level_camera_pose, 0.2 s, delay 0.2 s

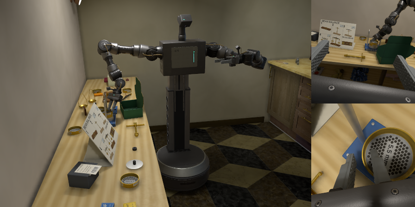R -360 721 1860, -33 78 -53, -84 2 55, 26. L 434 386 1856, -99 7 -16, -15 13 98, 110. Base. Camera 1637, -1 35 94, 100 3 0
R410680715467578447416502555026 L609597714401507484485513598110 B500500500

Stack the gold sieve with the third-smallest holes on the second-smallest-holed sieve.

R411678736455579458433501574026
